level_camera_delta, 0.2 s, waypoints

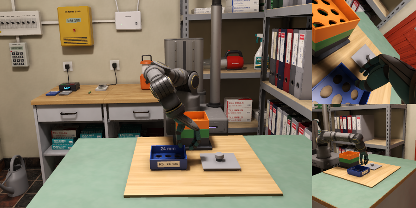R 89 395 971, -16 99 0, 99 16 -2, 22, tips 12 22 105, 18 56 105, 3 56 105. Base. Camera 467, -1 25 97, 100 3 0

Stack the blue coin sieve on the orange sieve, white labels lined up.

R500507499500500500492t500506500i500494500m500496500 B500500500
